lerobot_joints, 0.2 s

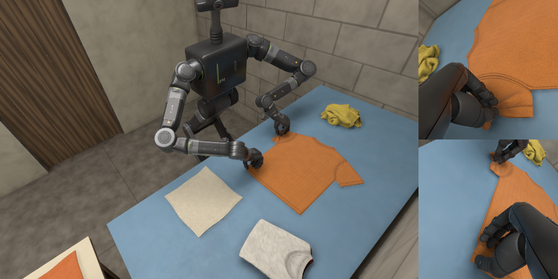R joints 47 48 -66 99 91 -58 -54, 394 -141 817, 0 3 -100, 0 100 3, 19, tips 14 19 124, 21 55 126, 4 52 126, -12 50 122, -28 52 110. L joints 64 34 -104 125 23 -105 127, 348 140 817, 4 2 -100, -85 -52 -4, 1, tips 14 -34 126, 21 -48 125, 4 -52 126, -12 -51 122, -28 -51 110. Torso joints 323. Base. Camera 901 -694 1712, -61 39 -69, 61 79 -9
{"right_j1.pos": 47.4, "right_j2.pos": 48.3, "right_j3.pos": -66.0, "right_j4.pos": 99.3, "right_j5.pos": 91.4, "right_j6.pos": -57.8, "right_j7.pos": -53.8, "right_grip.pos": 19, "right_thumb_x.pos": 14.5, "right_thumb_y.pos": 19.4, "right_thumb_z.pos": 124.2, "right_index_x.pos": 20.9, "right_index_y.pos": 54.6, "right_index_z.pos": 125.6, "right_middle_x.pos": 4.2, "right_middle_y.pos": 51.6, "right_middle_z.pos": 125.5, "right_ring_x.pos": -12.5, "right_ring_y.pos": 50.2, "right_ring_z.pos": 122.1, "right_little_x.pos": -27.9, "right_little_y.pos": 52.2, "right_little_z.pos": 109.7, "left_j1.pos": 63.8, "left_j2.pos": 34.2, "left_j3.pos": -104.4, "left_j4.pos": 125.1, "left_j5.pos": 22.7, "left_j6.pos": -104.9, "left_j7.pos": 126.8, "left_grip.pos": 1, "left_thumb_x.pos": 14.2, "left_thumb_y.pos": -33.7, "left_thumb_z.pos": 125.6, "left_index_x.pos": 21.1, "left_index_y.pos": -48.4, "left_index_z.pos": 125.0, "left_middle_x.pos": 4.2, "left_middle_y.pos": -51.7, "left_middle_z.pos": 125.7, "left_ring_x.pos": -12.5, "left_ring_y.pos": -51.1, "left_ring_z.pos": 122.0, "left_little_x.pos": -27.9, "left_little_y.pos": -51.2, "left_little_z.pos": 109.7, "t1.pos": 323.2, "forward.pos": 0.0, "left.pos": 0.0, "turn_left.pos": 0.0}

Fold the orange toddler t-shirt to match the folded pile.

{"right_j1.pos": 47.1, "right_j2.pos": 48.2, "right_j3.pos": -66.0, "right_j4.pos": 98.9, "right_j5.pos": 91.7, "right_j6.pos": -57.5, "right_j7.pos": -54.4, "right_grip.pos": 13, "right_thumb_x.pos": 15.5, "right_thumb_y.pos": 21.1, "right_thumb_z.pos": 124.1, "right_index_x.pos": 20.9, "right_index_y.pos": 49.1, "right_index_z.pos": 125.1, "right_middle_x.pos": 4.2, "right_middle_y.pos": 47.0, "right_middle_z.pos": 125.5, "right_ring_x.pos": -12.4, "right_ring_y.pos": 46.8, "right_ring_z.pos": 122.0, "right_little_x.pos": -27.6, "right_little_y.pos": 49.0, "right_little_z.pos": 109.6, "left_j1.pos": 63.7, "left_j2.pos": 34.3, "left_j3.pos": -104.7, "left_j4.pos": 124.9, "left_j5.pos": 22.3, "left_j6.pos": -104.8, "left_j7.pos": 126.8, "left_grip.pos": 0, "left_thumb_x.pos": 15.2, "left_thumb_y.pos": -41.7, "left_thumb_z.pos": 123.0, "left_index_x.pos": 20.5, "left_index_y.pos": -44.7, "left_index_z.pos": 124.0, "left_middle_x.pos": 4.2, "left_middle_y.pos": -48.1, "left_middle_z.pos": 125.5, "left_ring_x.pos": -12.4, "left_ring_y.pos": -47.4, "left_ring_z.pos": 122.0, "left_little_x.pos": -27.5, "left_little_y.pos": -49.4, "left_little_z.pos": 109.6, "t1.pos": 322.8, "forward.pos": -0.1, "left.pos": -0.1, "turn_left.pos": 0.0}
